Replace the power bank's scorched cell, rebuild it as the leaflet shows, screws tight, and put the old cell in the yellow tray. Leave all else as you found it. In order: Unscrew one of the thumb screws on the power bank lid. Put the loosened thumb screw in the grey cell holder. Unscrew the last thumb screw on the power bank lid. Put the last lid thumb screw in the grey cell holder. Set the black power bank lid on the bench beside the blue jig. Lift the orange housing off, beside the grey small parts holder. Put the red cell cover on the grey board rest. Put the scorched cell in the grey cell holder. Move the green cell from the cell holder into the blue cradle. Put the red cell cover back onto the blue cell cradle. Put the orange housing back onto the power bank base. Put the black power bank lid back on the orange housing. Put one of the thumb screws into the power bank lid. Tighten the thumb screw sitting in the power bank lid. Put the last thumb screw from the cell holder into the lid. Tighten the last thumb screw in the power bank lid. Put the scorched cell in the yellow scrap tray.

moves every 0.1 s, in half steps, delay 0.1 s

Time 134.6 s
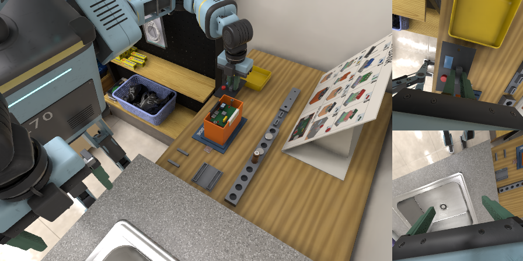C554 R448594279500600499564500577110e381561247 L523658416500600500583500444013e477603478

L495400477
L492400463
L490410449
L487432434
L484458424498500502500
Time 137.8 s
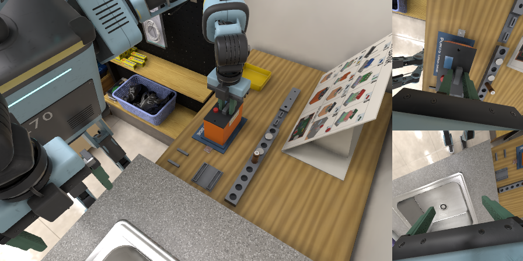C554 R448594279500600499564500577110e381561247 L514646376500600500583500445024e499577450

L506470497
L521468492
L542476487
L563492479
L577512474500500500509e519498456
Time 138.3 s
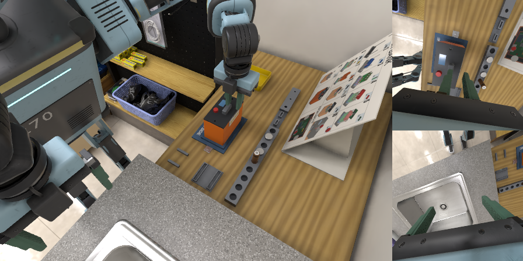C554 R448594279500600499564500577110e381561247 L521640373500600500583500445024e500574448

L586530473
L584548473
L577562474
L565572479
L550576484
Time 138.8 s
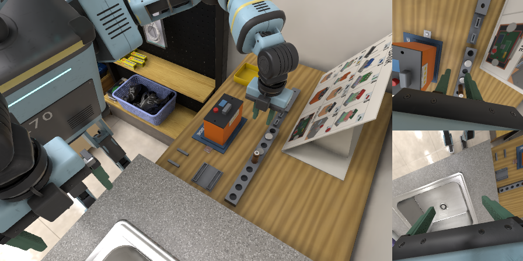C554 R448594279500600499564500577110e381561247 L542652366499600501583501445033e506575432

L533568490
L519550494
L508530497
hold
hold
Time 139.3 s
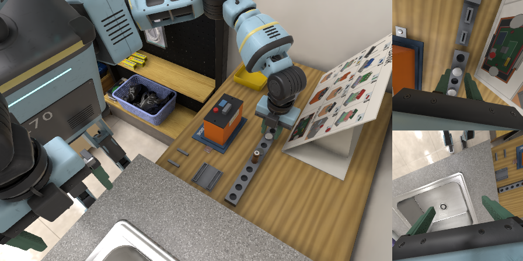C554 R448594279500600499564500577110e381561247 L548665364499600500583501445033e509582423

hold
L500508502
L498516502498502498500
L498520502
L500516502
L500510500
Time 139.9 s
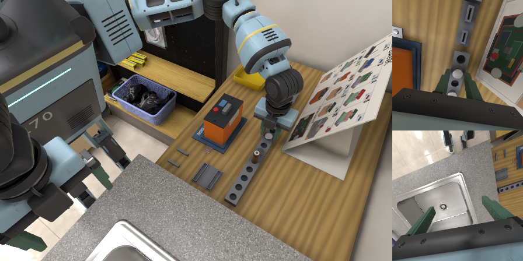C554 R448594279500600499564500577110e381561247 L548668364501600500583499444033e509583424

L500506498500500500479
hold
L500502500
hold
hold
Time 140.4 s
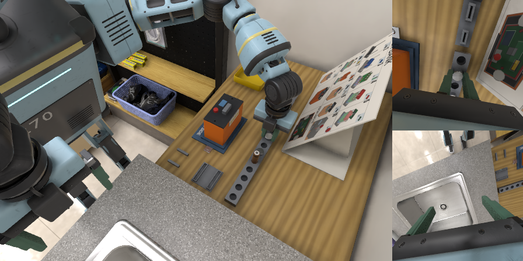C554 R448594279500600499564500577110e381561247 L548670364501600500583499444023e509583423

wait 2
L500482500
L500464500500496500500
L498458502500476500500
L493460505500454502500
L491456509500426502500e494482519
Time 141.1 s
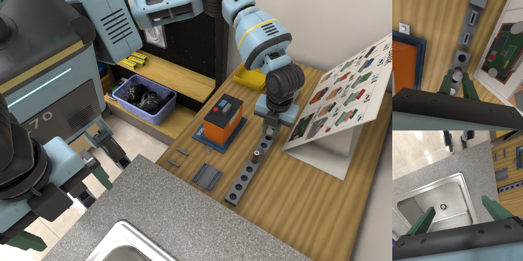C554 R448594279500600499564500577110e381561247 L548663365501600500589499455023e508581425

L487452513500402502500e491478527
L482450514500392500500e491478527
Re500500500 L478452518500390500500e488474531
L473456521500390502500
L469462527500390502500
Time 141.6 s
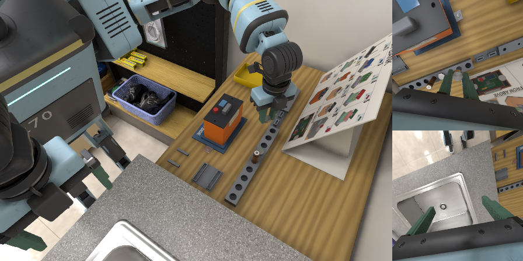C554 R448594279500600499564500577110e381560247 L543650368501600500589499545023e506574432

L467466528500394502500
L466470530498396502500
L462476532500396502500
L460482534500394502500e481502546
L460488534500394500500e480512548
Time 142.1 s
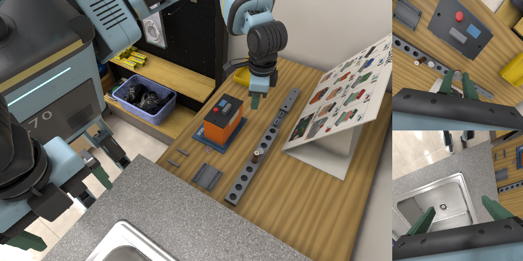C554 R448594279500600499564500577110e381561247 L533641377500600499501501600023e500570446

L460492534500396502500e481516546
L462496532500394502500
L462502530500392502500
L469506527500390500500
L475506521500390500500
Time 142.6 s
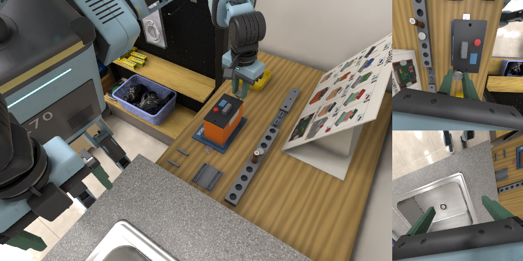C554 R448594279500600499564500577110e381561247 L523640385500600499422501562023e495574456

L482506514500408502500
L489506509500430502500e497516510
L493504505500458500500e497510508
L498502504500484500500
hold
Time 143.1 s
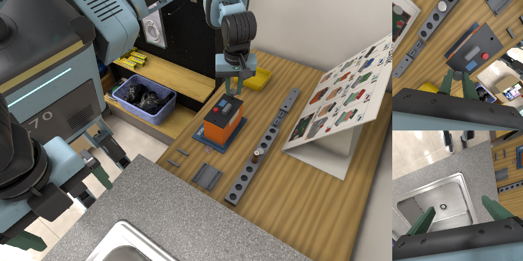C554 R448594279500600499564500577110e381561247 L520642388500600499400500502023e493577460

L500500500
hold
L500504498502500500500
L498508498502498502500
L498512498502498502500
L500516500
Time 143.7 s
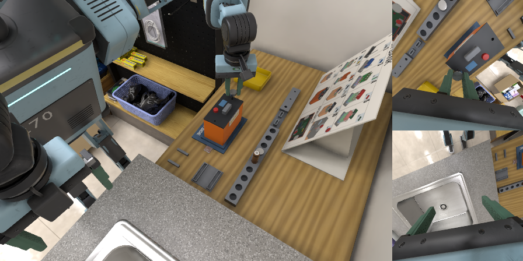C554 R448594279500600499564500577110e381561247 L519642388499600500400499501023e493576460

L502516500
L502514500
L500508500
L500504500
hold
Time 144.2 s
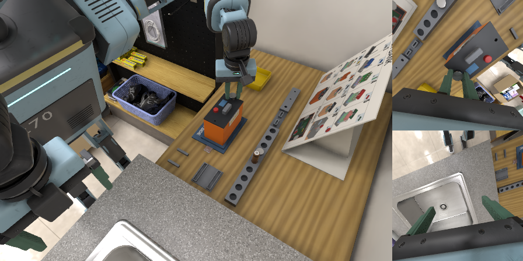C554 R448594279500600499564500577110e381561247 L519646388499600501400499501023e494577459

hold
L502502500500548500500
L502502500500598500500
L502502500500614500500e502510500
L502502500498616500500
L502502500498616502500
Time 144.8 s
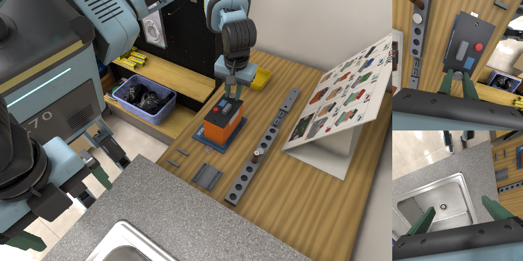C554 R448594279500600499564500577110e381561247 L519646388499600501416499555023e494577459

L502502500500616502500
L502502500500616500500
L502502500498616500500
L502502500498616500500
L502502498500616500500e502508500
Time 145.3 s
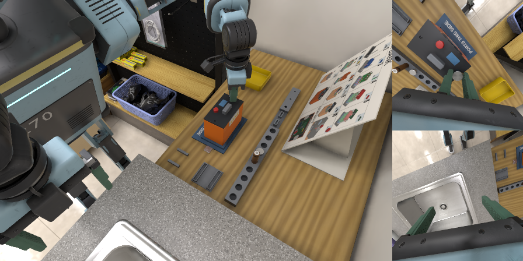C554 R448594279500600499564500577110e381561247 L519646388499600501510499600023e494578459

L502502498500616502500
L500502500498616502500
L500502498498616500500
L500502498498616502500
L500502498498616502500
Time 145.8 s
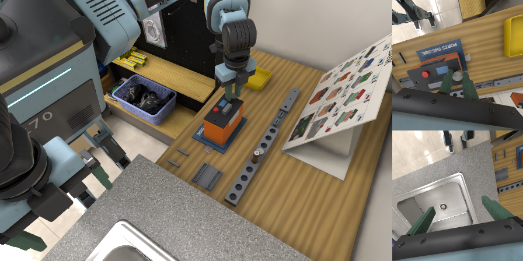C554 R448594279500600499564500577110e381561247 L520646388499600501593500537023e494579459

L498502498498616502500
L498502498500616502500
L498502500500616502500e502508498
L498502500500616502500
L498504500500616502500
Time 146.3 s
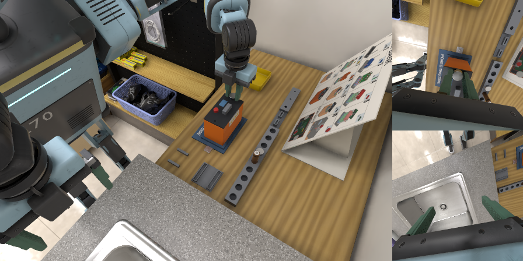C554 R448594279500600499564500577110e381561247 L520646388500600501576501435023e494579459

L498502500500616502500
L498502500500616502500
L498504500500616502500
L498504500500616502500
L498502500500616502500e502508500
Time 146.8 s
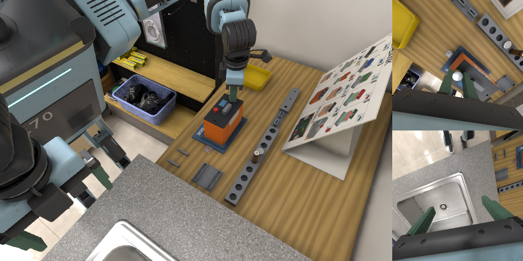C554 R448594279500600499564500577110e381561247 L520646388500600500477500403023e494579460

L498502500500610502500
L498502502500582502500
L498502502500542502510
L498502500500476502500
L500502500500416500500
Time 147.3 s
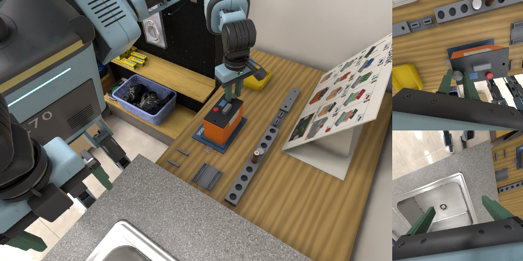C554 R448594279500600499564500577110e381561247 L519646388499600501413500450033e494580460

L502500500502390500500
L500498498502384500500
L500500498500384500500e500504502
L500500500500386498500
L500500502502386500500
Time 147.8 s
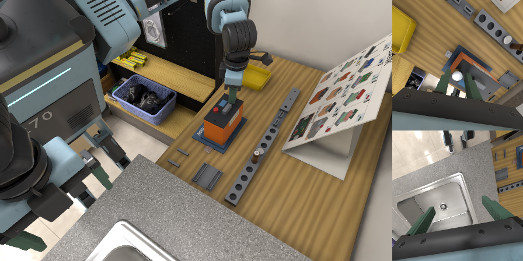C554 R448594279500600499564500577110e381561247 L520646388499600501490500401033e494579459

L500498500502384500500
L500500500500384498500
L500500500500386498500
L500502500500386500500e500504502
L500500500502384500500
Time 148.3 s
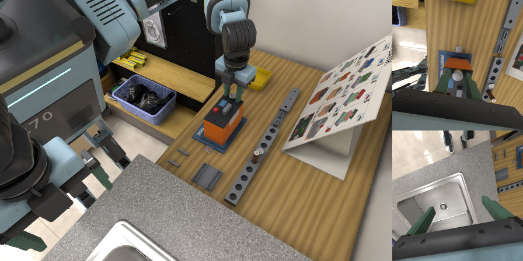C554 R448594279500600499564500577110e381561247 L519646388499600500589501453033e494579459

L500500500502384500500
L500500500500386500500
L500500500500386500500
L500500500502384500500e500500502
L500500500502384500500
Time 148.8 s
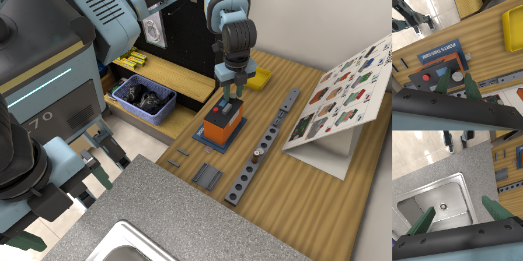C554 R448594279500600499564500577110e381561247 L519646388499600500588501547033e494578459

L500500500502386498500
L500500500500386498500
L500500500500384500500e500504502
L500500500500384500500
L500500500500386500500
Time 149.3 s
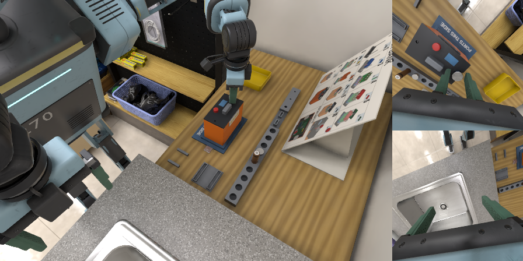C554 R448594279500600499564500577110e381561247 L520646388499600501488499599033e494578459

L500500500502386498500
L500500500502384498500
L500500500500384500500
L500500500500392500500e500504502
L500500500500418500500
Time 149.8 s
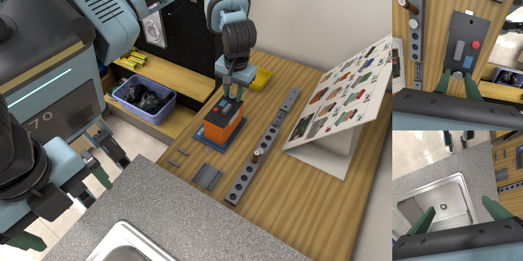C554 R448594279500600499564500577110e381561247 L519646388499600501411498546033e494577459

L500500500500450498479
L500500500500474498500
L500500500500488500500
hold
hold
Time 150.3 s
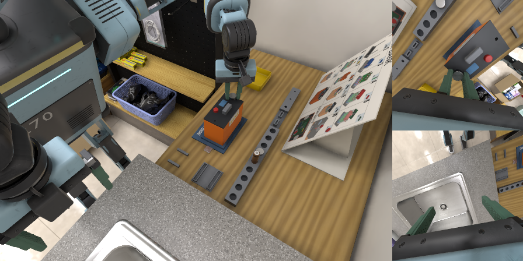C554 R448594279500600499564500577110e381561247 L520646388499600501400499502023e494577459

hold
hold
L500500500500548500500
L500500500500596502500
L500500500500614502500
L500500500500616502500
